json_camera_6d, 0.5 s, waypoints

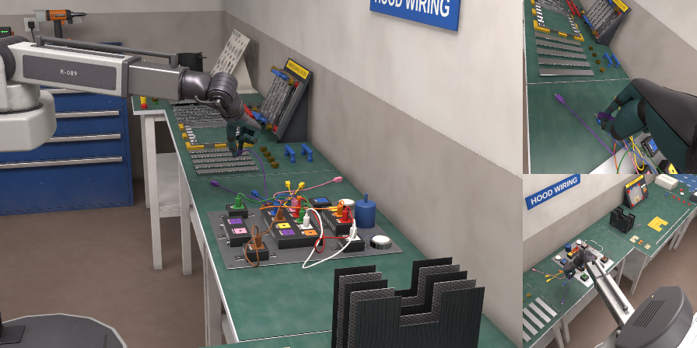R -65 -65 1826, -11 91 40, 59 -26 76, 0, tips 16 37 122, 16 59 122, 7 32 70, -8 28 65, -17 30 57. Base. Camera 678, 0 -95 -33
{"arm": {"position": [-0.065, -0.065, 1.826], "rotation": [-0.800, -0.316, 0.511, 0.591, -0.264, 0.762], "gripper": 0.000, "thumb": [0.016, 0.037, 0.122], "index": [0.016, 0.059, 0.122], "middle": [0.007, 0.032, 0.070], "ring": [-0.008, 0.028, 0.065], "little": [-0.017, 0.030, 0.057]}, "base": [0.000, 0.000, 0.000]}

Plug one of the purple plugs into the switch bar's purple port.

{"arm": {"position": [-0.050, -0.042, 1.723], "rotation": [-0.894, 0.153, 0.421, 0.363, -0.303, 0.881], "gripper": 0.000, "thumb": [0.017, 0.045, 0.119], "index": [0.017, 0.053, 0.120], "middle": [0.007, 0.032, 0.070], "ring": [-0.008, 0.029, 0.063], "little": [-0.016, 0.031, 0.057]}, "base": [0.000, 0.000, 0.000]}
